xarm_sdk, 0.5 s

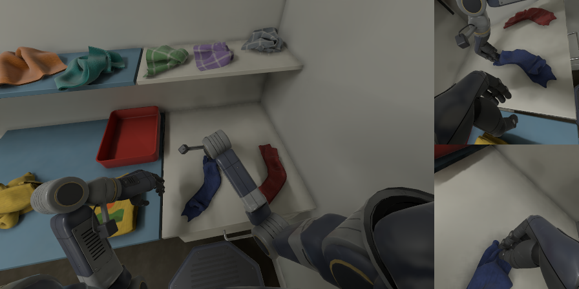R 502 -53 777, -5 0 -100, 100 -2 -5, 0, tips 15 41 125, 22 52 126, 2 48 126, -12 47 121, -27 49 109. L 329 152 852, 1 -2 -100, -57 82 -2, 31, tips 15 -24 124, 21 -70 125, 4 -70 125, -12 -71 122, -28 -73 109. Base. Head -10 52. Camera 110 -17 1365, 60 -10 -79, -17 -98 0
right.set_servo_cartesian([501.9, -52.7, 776.9, -177.1, -0.1, 88.8])
right.set_gripper_position(0)
right.move_thumb(14.5, 40.7, 125.0)
right.move_index(21.8, 51.9, 126.1)
right.move_middle(1.8, 48.3, 125.8)
right.move_ring(-12.3, 46.7, 121.4)
right.move_little(-27.3, 48.7, 109.2)
left.set_servo_cartesian([329.4, 151.9, 852.4, -178.9, -0.3, -145.4])
left.set_gripper_position(277)
left.move_thumb(15.1, -23.6, 123.9)
left.move_index(20.8, -69.9, 125.3)
left.move_middle(4.2, -69.8, 125.0)
left.move_ring(-12.1, -70.7, 121.8)
left.move_little(-27.7, -72.7, 109.2)
base.move(0.0, 0.0, 0.0)
head.move(-10.0, 51.9)

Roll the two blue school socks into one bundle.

right.set_servo_cartesian([501.1, -52.3, 784.7, -177.0, -0.1, 88.9])
right.move_thumb(21.4, 84.7, 100.0)
right.move_index(18.3, 27.3, 113.9)
right.move_middle(5.7, 36.1, 118.9)
right.move_ring(-12.2, 46.9, 121.1)
right.move_little(-27.1, 49.5, 109.2)
left.set_servo_cartesian([329.7, 152.1, 852.2, -178.9, -0.3, -145.4])
left.move_thumb(15.3, -23.5, 123.9)
left.move_index(20.7, -69.6, 124.9)
left.move_middle(4.3, -70.3, 124.8)
left.move_ring(-12.2, -71.1, 121.8)
left.move_little(-27.6, -73.2, 109.1)
